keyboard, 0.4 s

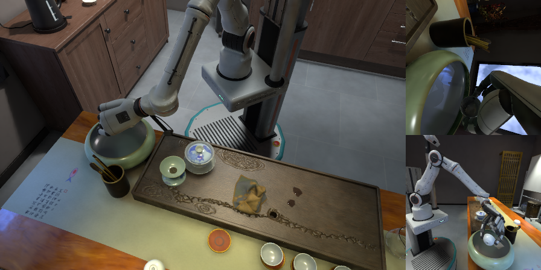R -335 778 694, -47 63 62, -80 0 -60, 35, tips 21 28 177, 21 105 178, 9 64 89, -15 60 80, -31 60 72. Camera 1623, 0 78 63, 100 -1 0

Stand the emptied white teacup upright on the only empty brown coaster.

> d1 r7 s2 k13 l10 x15
